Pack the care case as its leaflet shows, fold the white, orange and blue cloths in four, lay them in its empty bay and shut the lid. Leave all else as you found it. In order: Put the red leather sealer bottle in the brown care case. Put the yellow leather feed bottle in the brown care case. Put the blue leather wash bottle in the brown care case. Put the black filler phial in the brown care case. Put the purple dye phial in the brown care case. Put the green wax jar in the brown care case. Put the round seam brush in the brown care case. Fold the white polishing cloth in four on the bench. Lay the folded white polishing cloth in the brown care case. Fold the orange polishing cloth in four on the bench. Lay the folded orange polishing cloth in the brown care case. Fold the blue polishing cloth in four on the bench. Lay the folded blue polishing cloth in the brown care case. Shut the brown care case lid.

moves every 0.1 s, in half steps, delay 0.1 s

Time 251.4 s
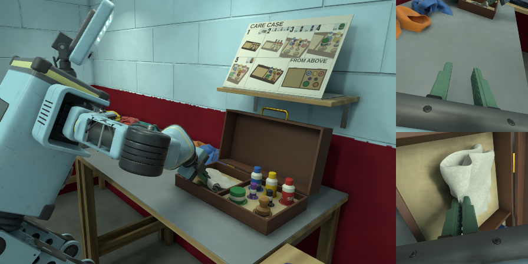C514 R511610495549575545555433550004e472549396 L398592607576537446442500419031e284551619

R495502497496500505500
R495502496495500506500
R494502495494500508500
R494502495492500507500
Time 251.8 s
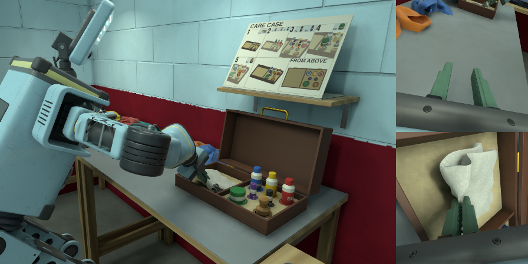C514 R509610494546578542558438552004e472549396 L398592607576537446442500419031e284551619

R494502495492500507500
R494504495494500508500
R494504495495500506500
R494504495493500506500
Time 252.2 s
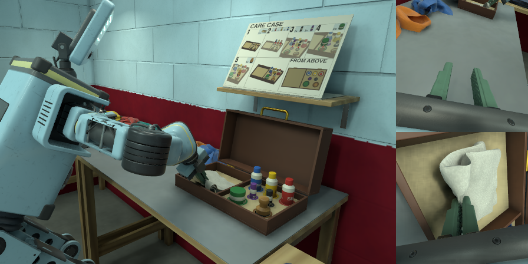C514 R508611493541583538562444555004e473549397 L398592607576537446442500419031e284551619

R495504496495500506500
hold
hold
hold
